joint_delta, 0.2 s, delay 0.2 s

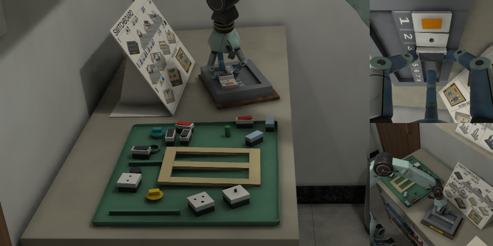R joints 37 36 88 -4 39 -21, 444 -392 71, 7 -22 -97, 97 -20 11, 41, tips 0 -33 147, 28 17 146, -18 11 143. Torso joints 267. Base. Camera 293 1327 770, 15 -88 -45, -99 -12 -9

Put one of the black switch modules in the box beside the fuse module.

R494497518475472527485t500501499i499499499m500500500 B500500500
